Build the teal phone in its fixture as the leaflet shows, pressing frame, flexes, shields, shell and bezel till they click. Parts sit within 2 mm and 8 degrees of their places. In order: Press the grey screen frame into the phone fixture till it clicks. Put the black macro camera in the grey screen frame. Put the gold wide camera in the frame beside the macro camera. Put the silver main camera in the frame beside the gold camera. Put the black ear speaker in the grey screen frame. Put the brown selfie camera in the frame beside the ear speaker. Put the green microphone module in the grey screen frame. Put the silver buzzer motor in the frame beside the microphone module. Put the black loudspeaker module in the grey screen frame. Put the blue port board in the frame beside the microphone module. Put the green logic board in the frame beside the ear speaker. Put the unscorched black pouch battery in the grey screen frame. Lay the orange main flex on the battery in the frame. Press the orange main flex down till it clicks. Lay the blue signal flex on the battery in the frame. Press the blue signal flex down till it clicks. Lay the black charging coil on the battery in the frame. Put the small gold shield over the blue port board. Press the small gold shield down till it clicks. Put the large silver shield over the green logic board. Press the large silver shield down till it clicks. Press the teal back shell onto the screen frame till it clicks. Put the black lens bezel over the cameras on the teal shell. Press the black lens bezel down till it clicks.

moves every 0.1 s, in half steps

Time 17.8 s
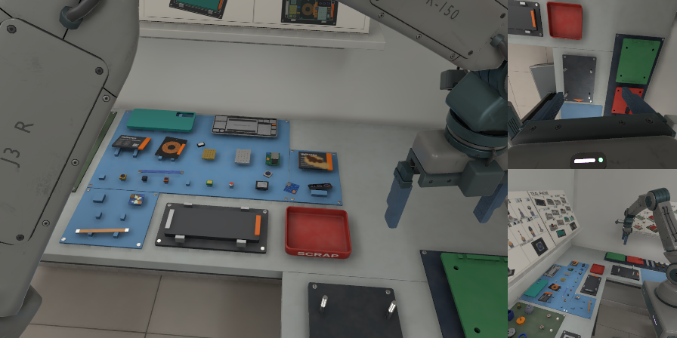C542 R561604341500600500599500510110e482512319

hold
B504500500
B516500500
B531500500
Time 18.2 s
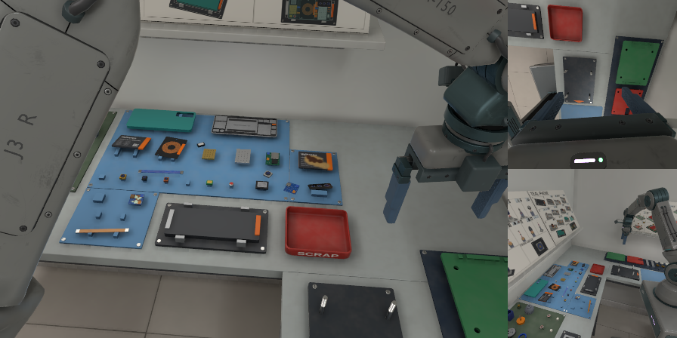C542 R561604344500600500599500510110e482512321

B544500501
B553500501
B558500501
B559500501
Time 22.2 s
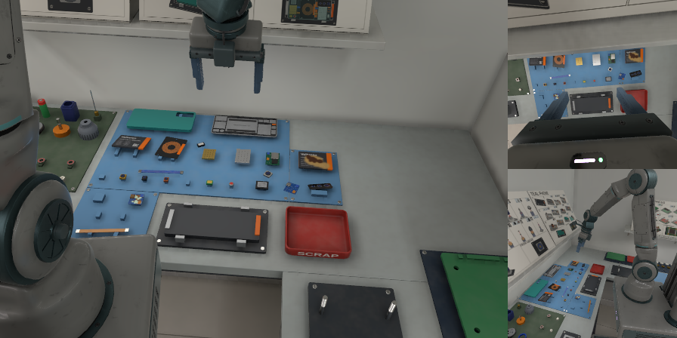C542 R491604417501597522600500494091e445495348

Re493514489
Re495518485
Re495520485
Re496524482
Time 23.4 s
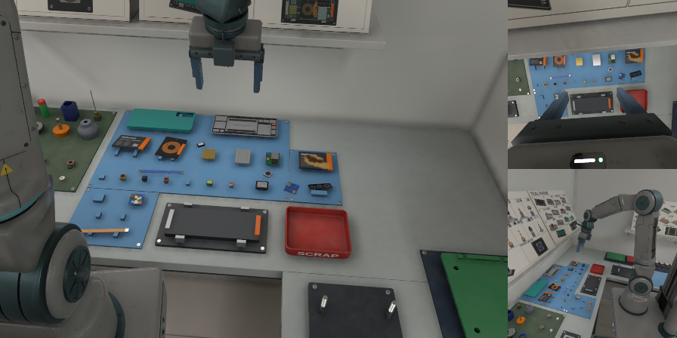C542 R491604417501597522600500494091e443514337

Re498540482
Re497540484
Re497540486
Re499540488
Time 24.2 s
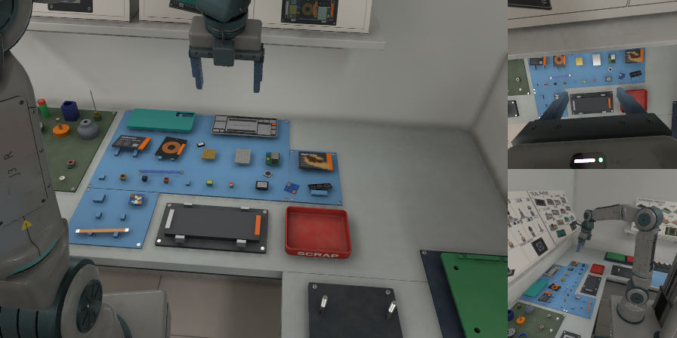C542 R491604417501597522600500494091e442530332

R500502500e499520496
Re500516498
R500502500
hold
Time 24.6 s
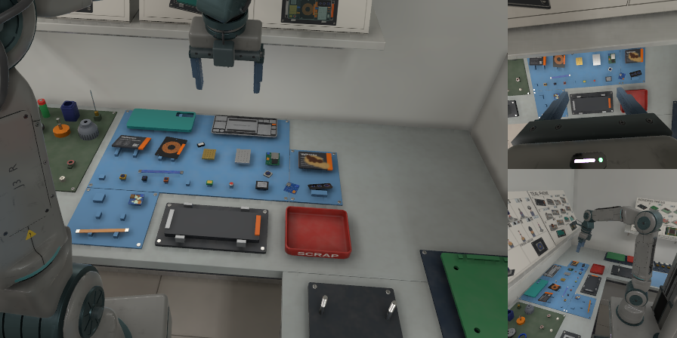C542 R491604417501597522600500494091e442534331

hold
hold
R500502500
R500506500e500510498
R500516500e500518498
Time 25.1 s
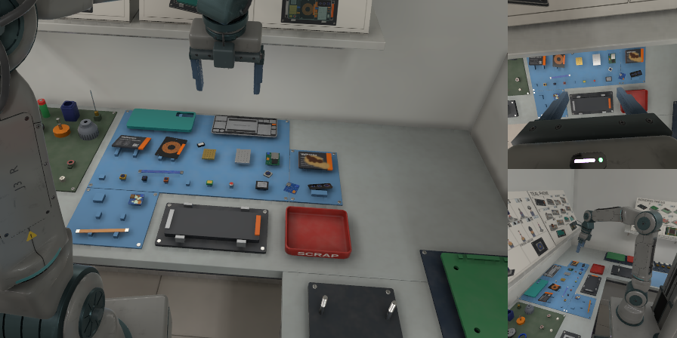C542 R491605417501597522600500494091e442534331

R500526500e500526498
R500534500e500534500
R500544500e498540500
R500552500e498542502
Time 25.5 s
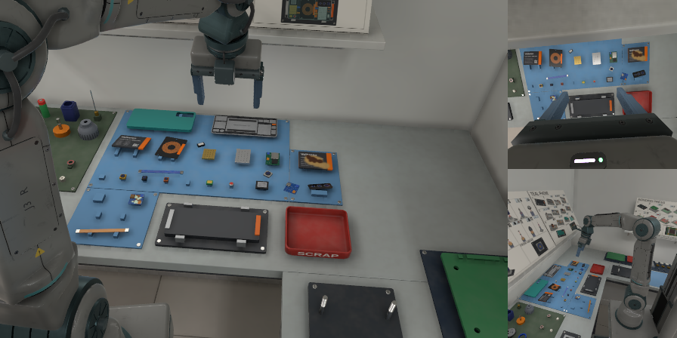C542 R491613417501597522600500494091e442541331

R498550500e500542500
R500542500e500542498
R502540500e500542498
R500542500e500542500
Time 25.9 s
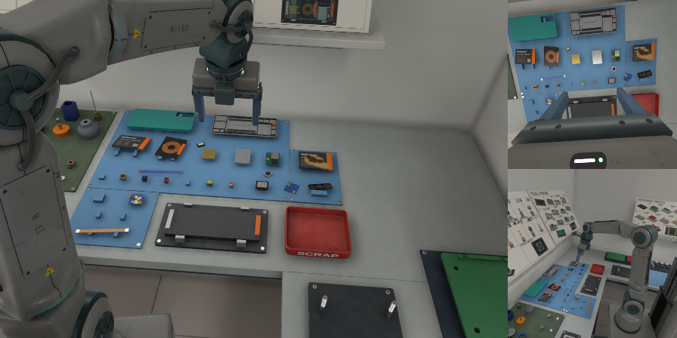C542 R491623417501597522600500494091e442550331

R500544500e500542500
R500542500e500542500
R500540500e500542500
R500542500e500542500
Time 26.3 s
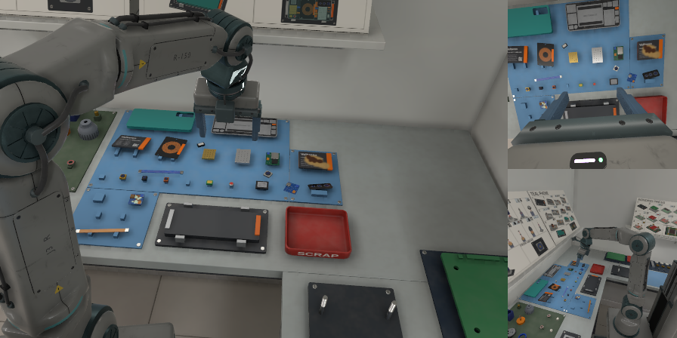C542 R491631417501597522600500494091e442559331

R500542500e500542500
R500544500e500542500
R500540500e500542498
R500542500e500542500
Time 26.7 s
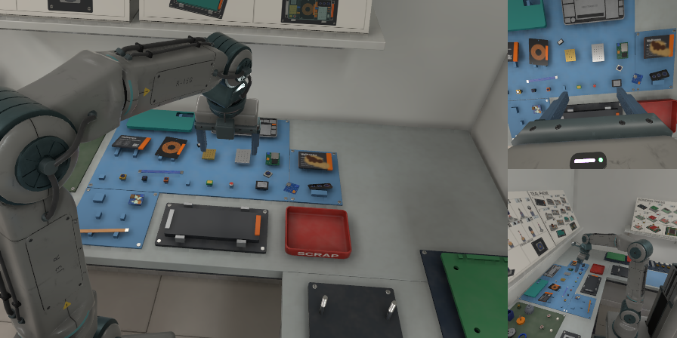C542 R491641417501597522600500494091e442569331

R502542500e500542500
R500542500e498542500
R500542500e500542498
R498542500e500542498
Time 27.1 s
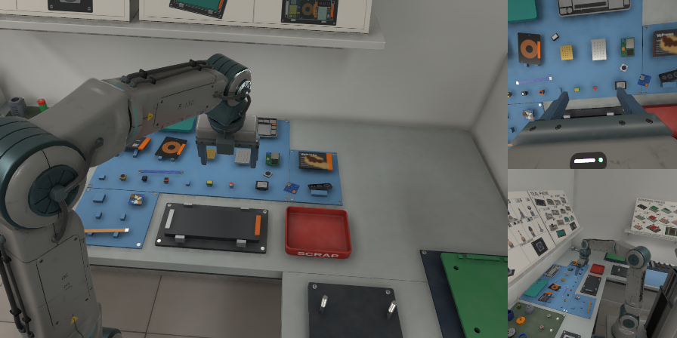C542 R491651417501597522600500494091e442578331

R502540500e500542498
R500538500e500542498
R500532500e500542498
R500524500e500534498
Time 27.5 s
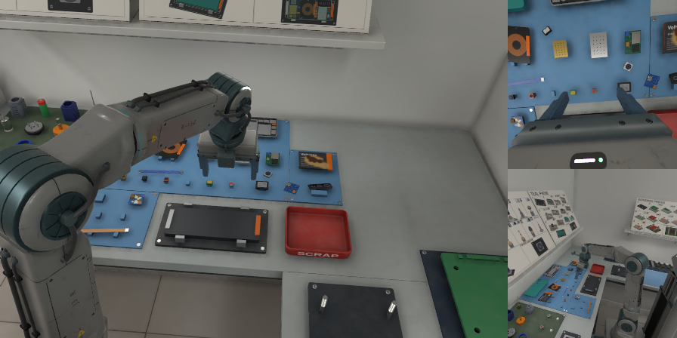C542 R491658417501597522600500494091e442587331

Re500518498
R500504500
hold
hold
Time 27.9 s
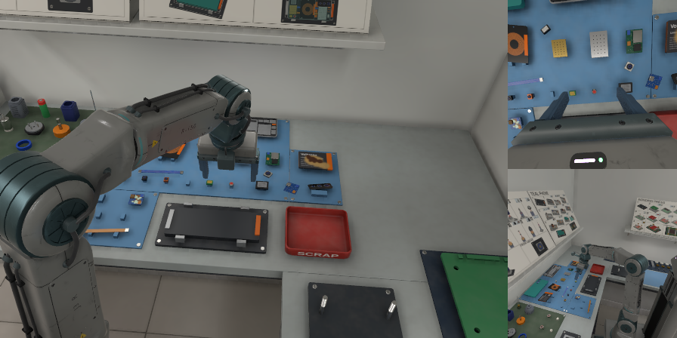C542 R491659417501597522600500494091e442589331

hold
hold
R503492512500494498500
R504482528497484497500
R507480550494466493500
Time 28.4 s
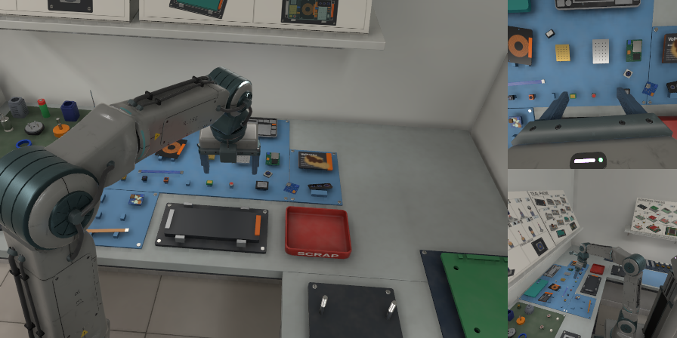C542 R491656421501598521600498503091e443589334

R509486568492450490500
R512510583491438488500
R515532593489432488500
R515530597490430490500
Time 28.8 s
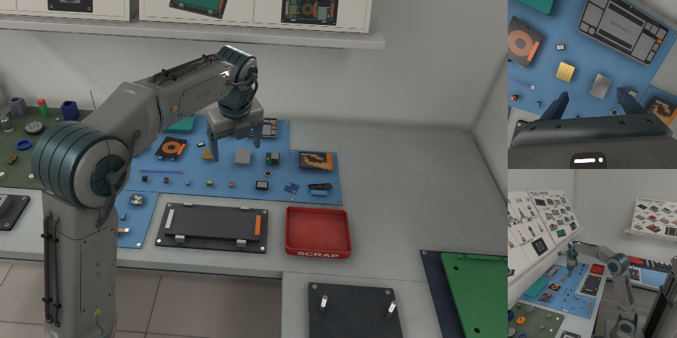C542 R494658437501599515590493542091e447594353

R513518597490428492500
R513504595490428492500
R514498591490428494500
R511498579491428496500
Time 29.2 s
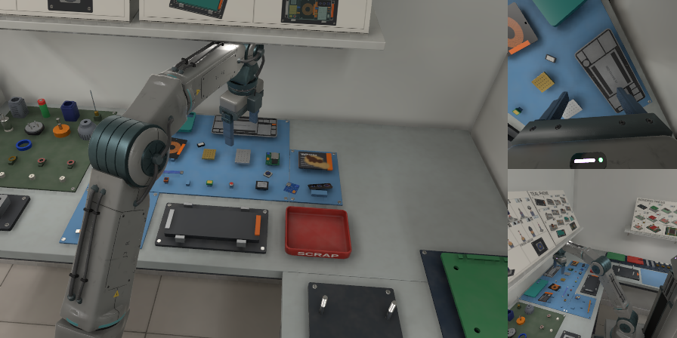C542 R497660459500600506549495587091e455607375

R511500567491430496500
R507500552493440497500
R506500536496454499500
R505502521498472498500
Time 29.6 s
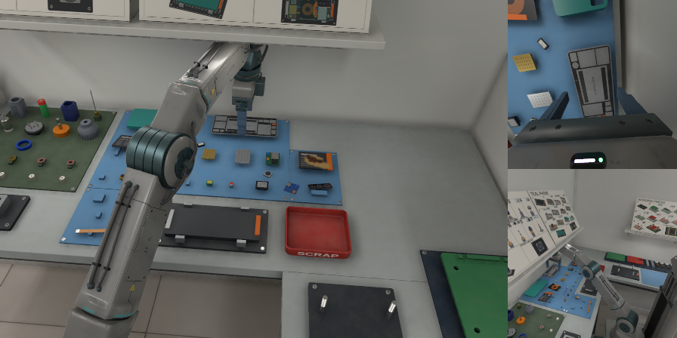C542 R498660469500600501511499599091e463622390

R501506512498486500500
R499504504500494500500
hold
R500498500500500500500
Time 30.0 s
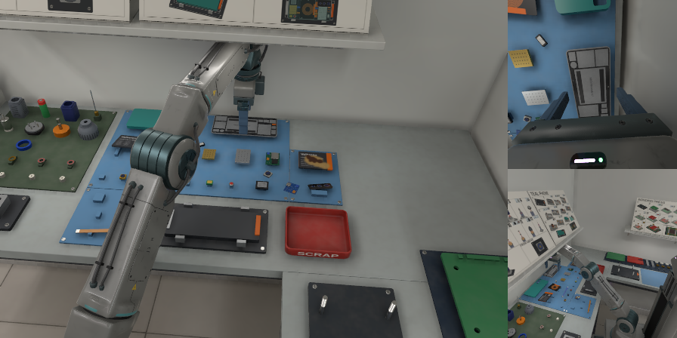C542 R498661470500600501506499600091e464625392

hold
hold
R500508498
R500516498
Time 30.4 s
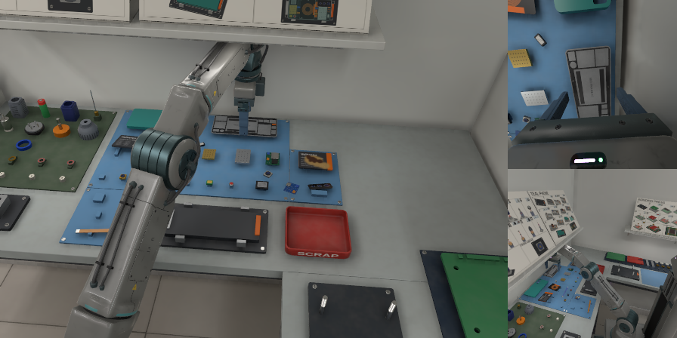C542 R498662470500600500506500600091e464625392

R500518498
R500516500
R500514500
R500508500
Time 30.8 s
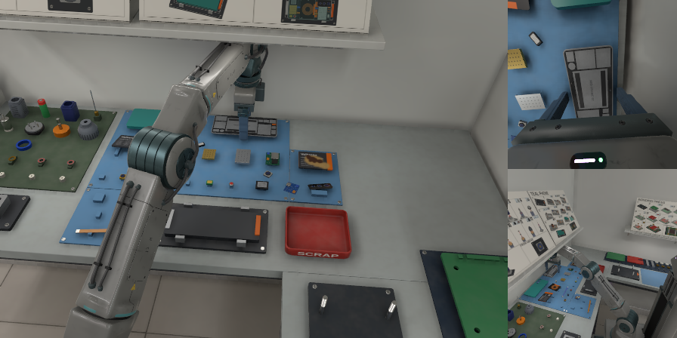C542 R498666470500600500506500600091e463624391

hold
hold
R500500500500500500488
hold
hold
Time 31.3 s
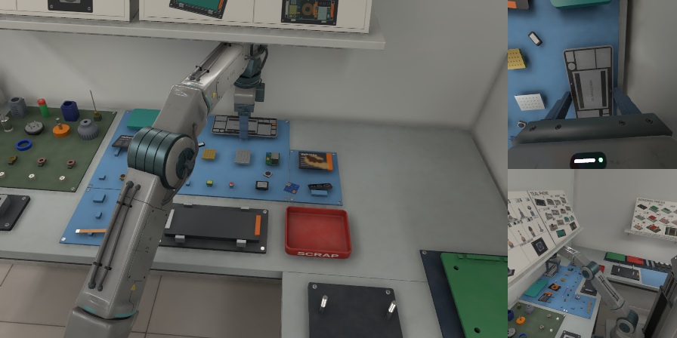C542 R498666470500600500506500600079e463624391

hold
R500500500500500500488
hold
hold
hold
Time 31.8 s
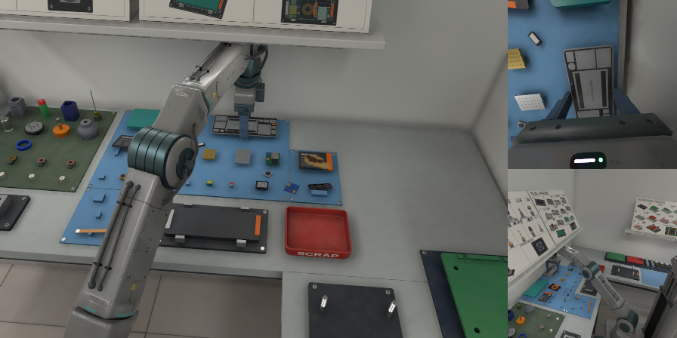C542 R498666470500600500506500600077e463624391

R500488500
R500476498
R498476492
R497484486
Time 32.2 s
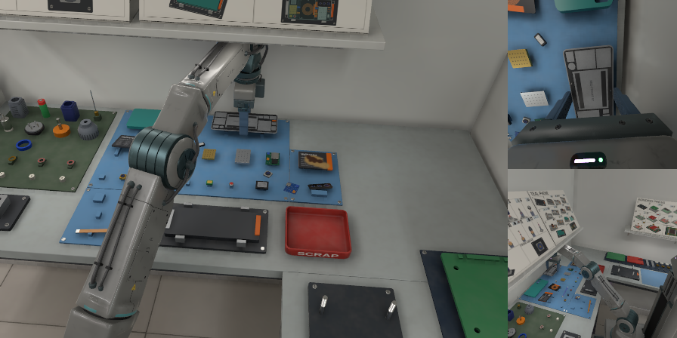C542 R498662470500600500506500600077e463624391

R495488470
R492492453
R489496431
R486500417
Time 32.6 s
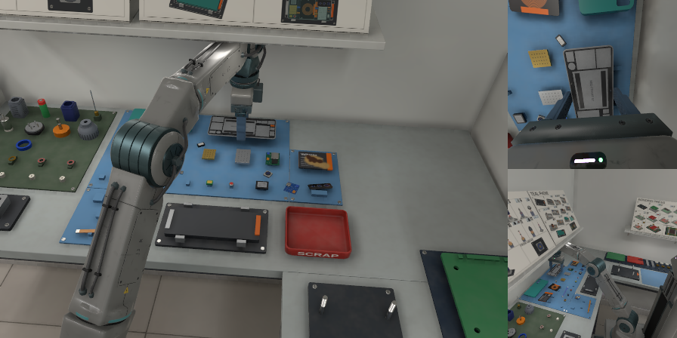C542 R497661460500600500506500600077e459612380

R484500407
R482502402
R482500400
R482494400
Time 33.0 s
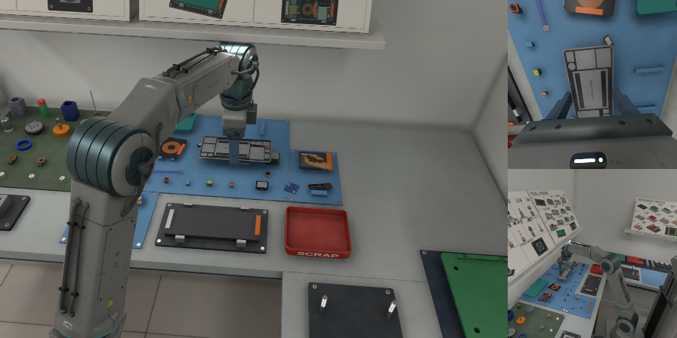C542 R493661442500600501506499600077e452598360

R482484400
R484476399
R482478400
R482486402
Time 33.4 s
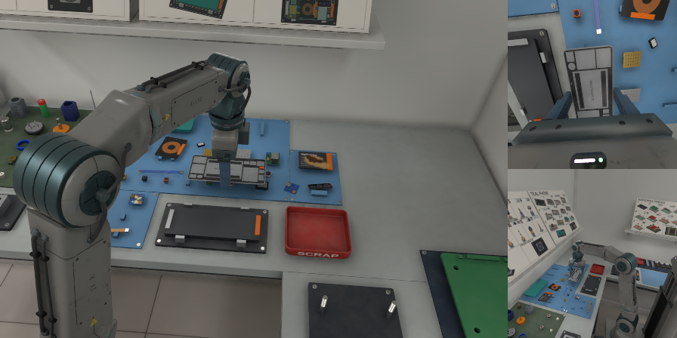C542 R489658418500600501506499600077e445591341

R483496403
R485506407
R486512417
R487514431
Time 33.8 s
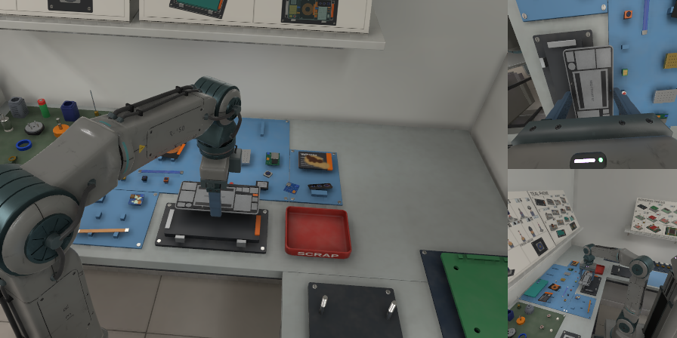C542 R486658398500600501506499600077e439589323

R490512447
R496512462
R497510478
R498508490
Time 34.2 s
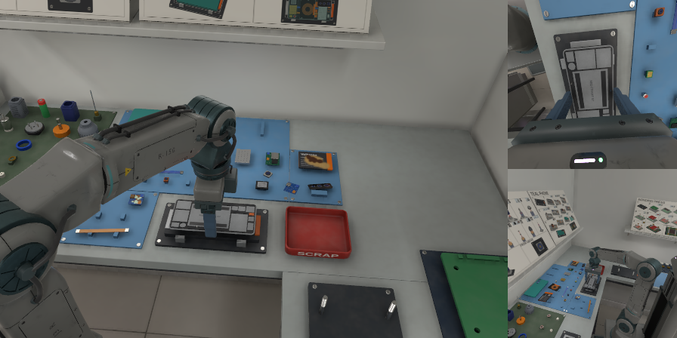C542 R484661389500600500506500600077e436589316

R499504496
hold
hold
R500502500
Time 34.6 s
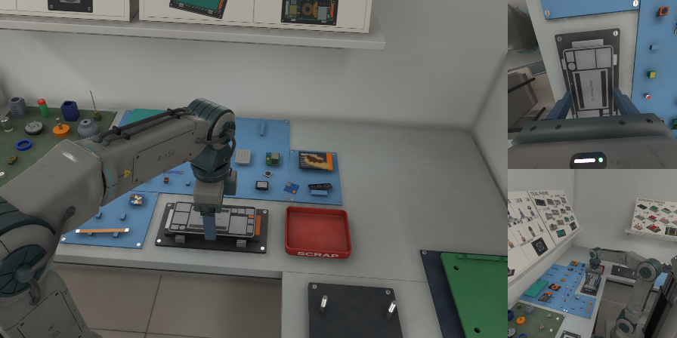C542 R484662388500600500506500600077e436589316

R500506500
R500510500
R500510500
R500508500
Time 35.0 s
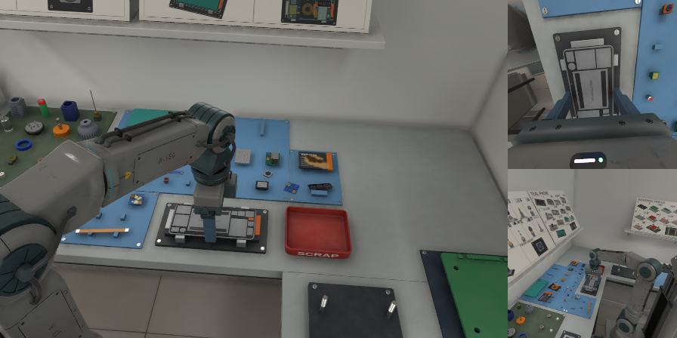C542 R484664388500600500506500600077e436589316

R500506500
R500506500
R500508500
R500512500
R500516500
R500518500
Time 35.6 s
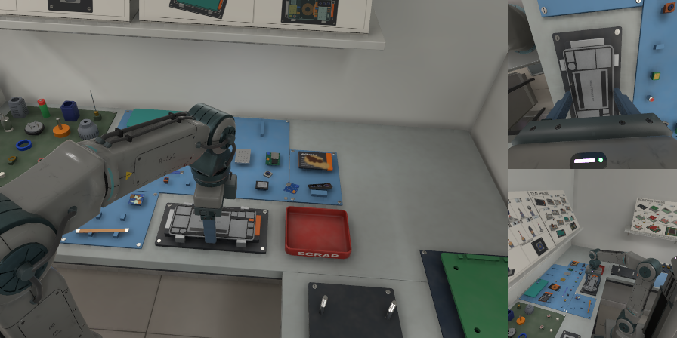C542 R484664388500600500506500600077e436589316

R500522500
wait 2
R500514500
R500510500
R500504500
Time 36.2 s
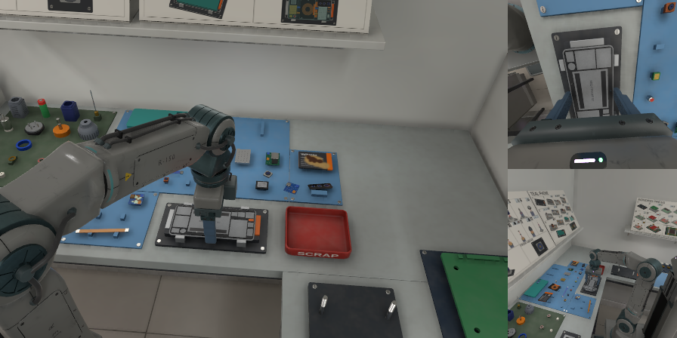C542 R484665388501600501506499600077e436589316

R500500500
hold
hold
R500500500498500500513
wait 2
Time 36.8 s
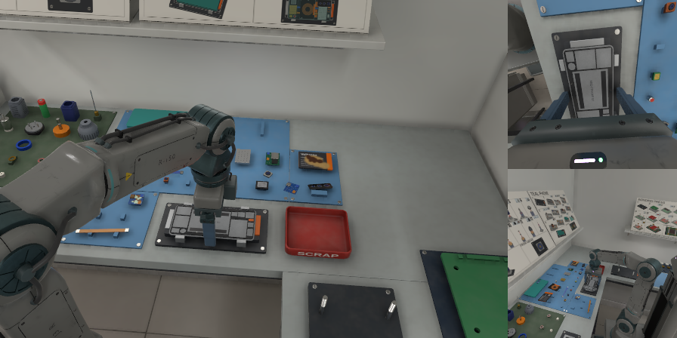C542 R484665388501600500506500600090e436589316

hold
hold
hold
R500488500
R500476500
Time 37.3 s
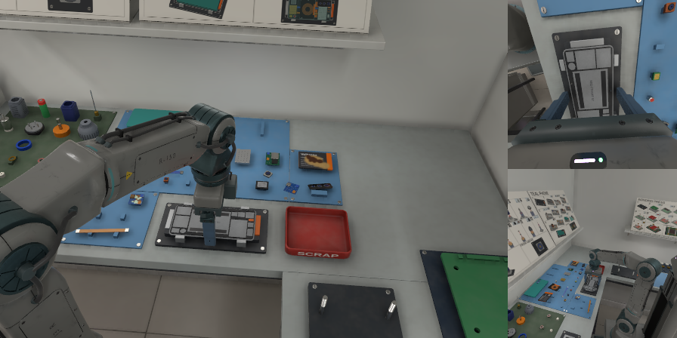C542 R484664389501600500506500600090e436589316

R494478501
R485488505500500500487
R468492511500498500500
R452490517500496500482
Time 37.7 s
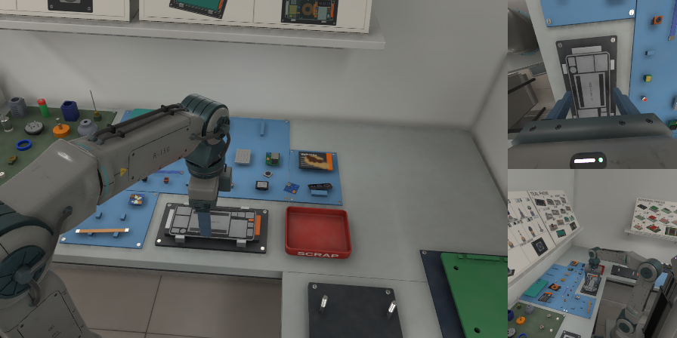C542 R482660389501600500506500600077e436589315

R432488525500496500500
R419488530500496502487
R409488534500496502500
R409488534500496500486
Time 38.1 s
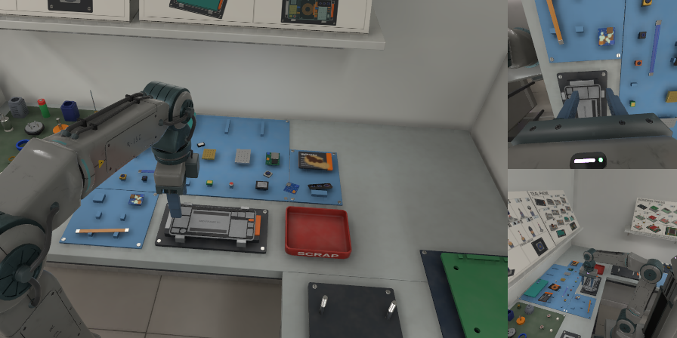C542 R464657396500600500503500600051e435589313

R417492531500496500500
R428496526500496500500
R447498520500496502500
R462498515500496502500
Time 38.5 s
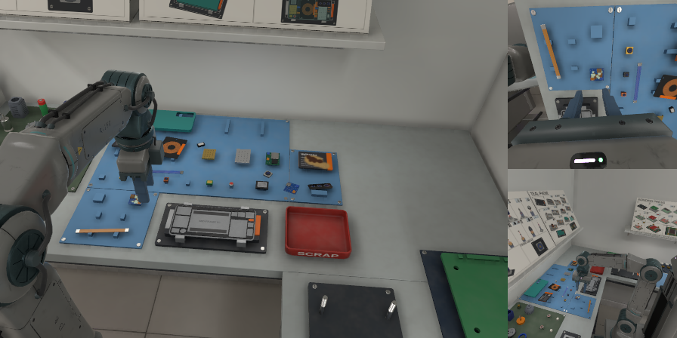C542 R450656401501600500500500600037e435589315

R477500509
R489502505
hold
hold
hold
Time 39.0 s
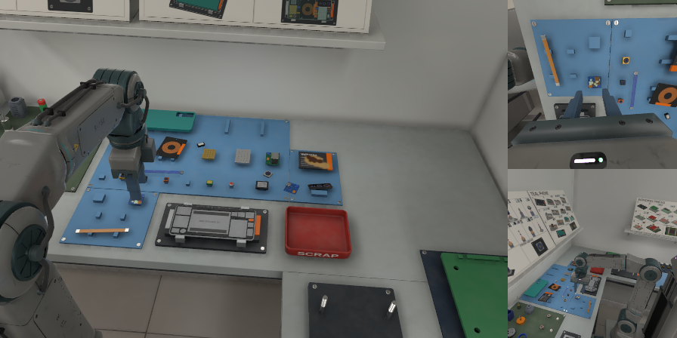C542 R445656403500600500499500600037e435589315

R496510530500502500487
R495518559
R494522575500504500500
R493520569500506500500
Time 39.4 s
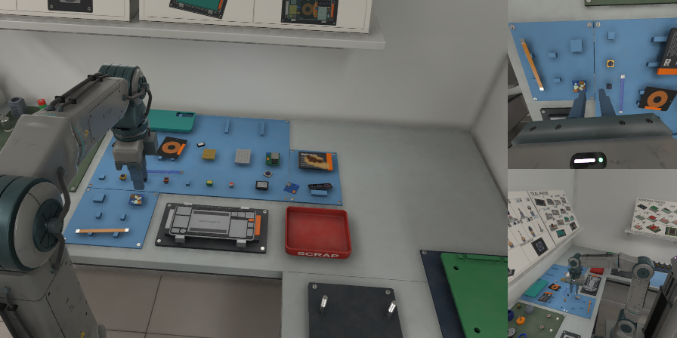C542 R444659413500600500501500600024e436589326

R495516550500504500500
R497508525
R500502508
hold
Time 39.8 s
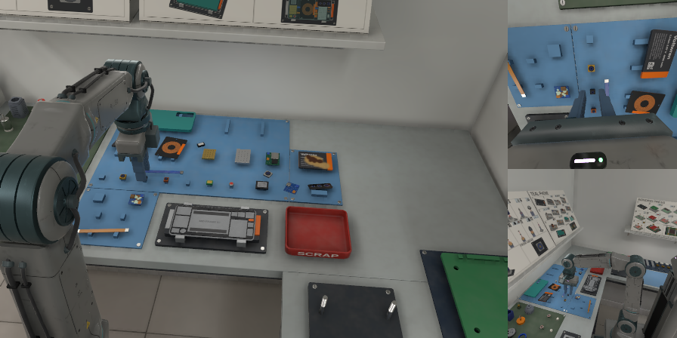C542 R444662420500600500502500600024e438589333

R500500500
hold
R500500500500502500493
R500504500500506500500
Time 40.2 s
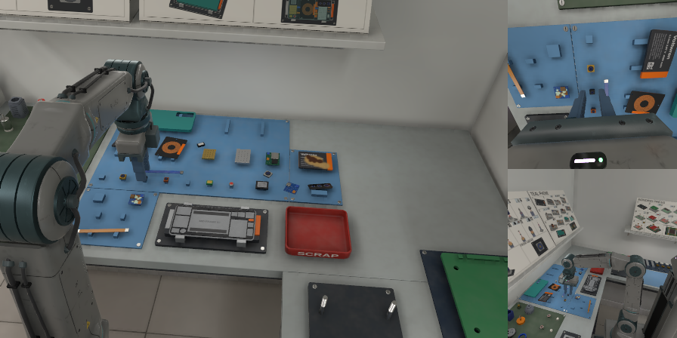C542 R444662420500600500502500600024e438589333

R500510500500508500500
R500512500
R500512500
R500508500
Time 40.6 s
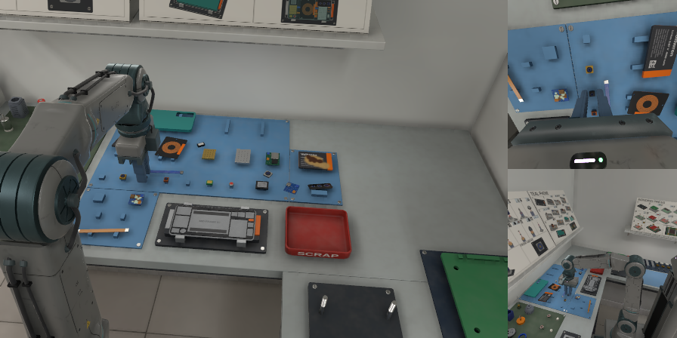C542 R443664420500600500506500600017e438589333

R500504500
hold
R500500500500500500496
hold
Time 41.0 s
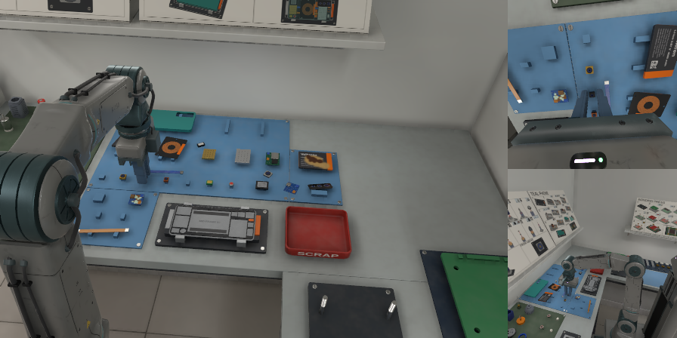C542 R443665420500600500506500600013e438589333

hold
hold
R500500500500500500495
hold
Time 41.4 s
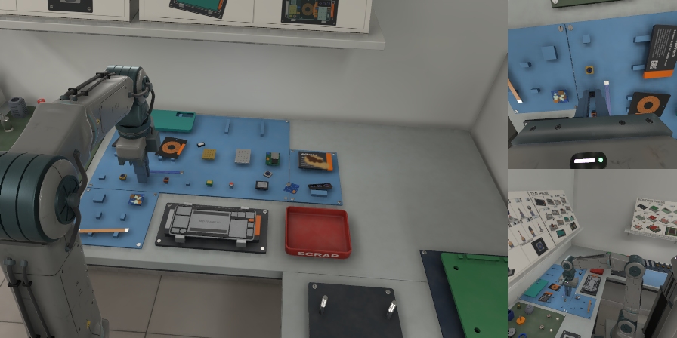C542 R443665420500600500506500600010e438589333

hold
hold
R500488500
R502478500
R505478497
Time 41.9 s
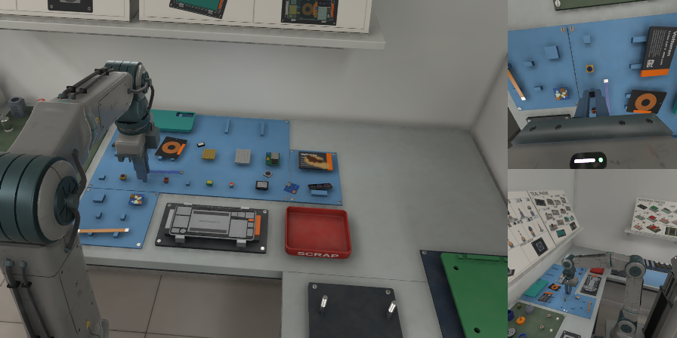C542 R444662420500600500506500600010e438589333

R513482493
R526482486
R540480479
R555480471
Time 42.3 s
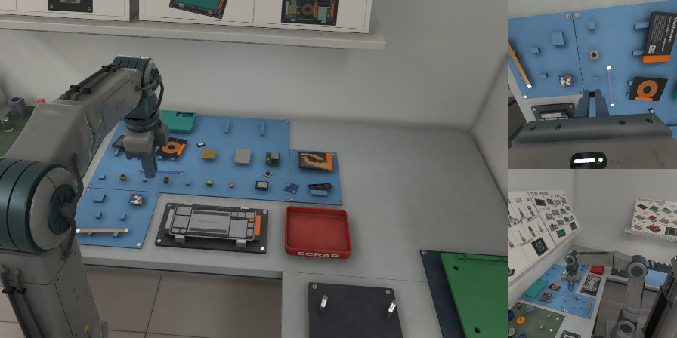C542 R450658416500600500506500600010e438589330

R568482464
R577486460
R583488457
R584494455
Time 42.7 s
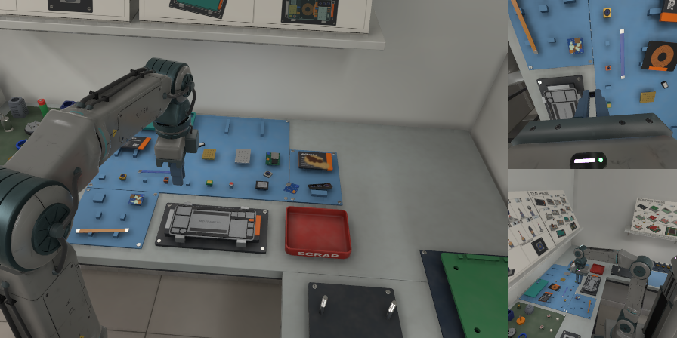C542 R467655408500600500506500600010e438589325

R584498455
R581504457
R577508460
R570512464
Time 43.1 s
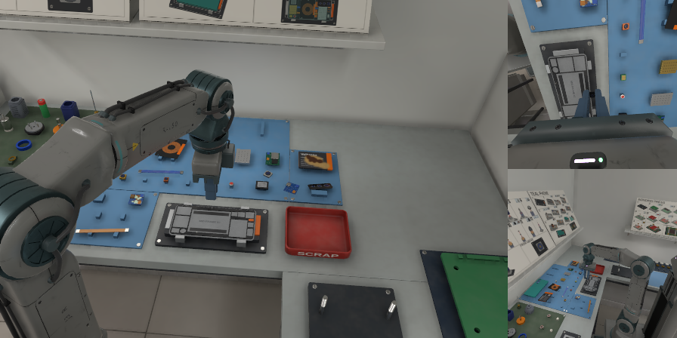C542 R485656399500600500506500600010e439589324

R559514469
R544516478
R531514485
R518512490
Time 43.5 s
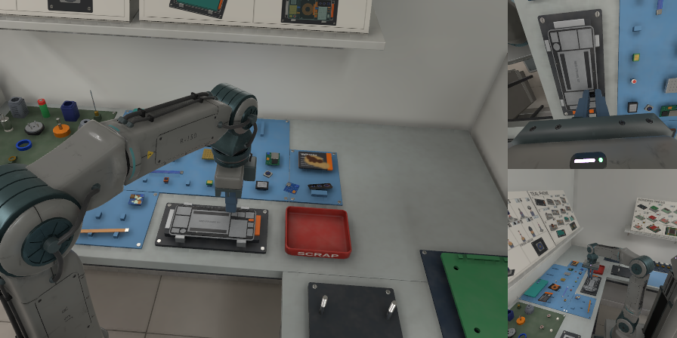C542 R493659394500600500506500600010e440589325

R509510494
R504506499
hold
hold
hold
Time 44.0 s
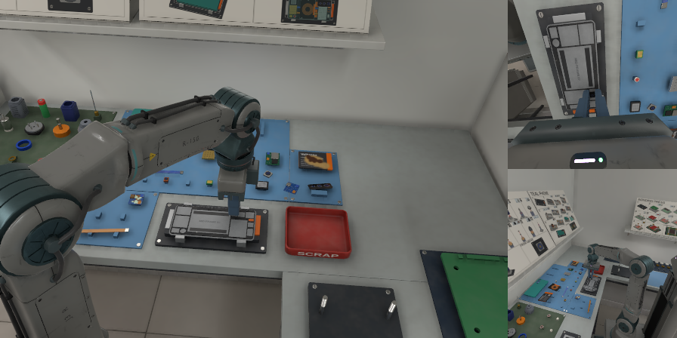C542 R494660394500600500506500600010e440589325

R500504500
R500506500
R500508500
R500510500
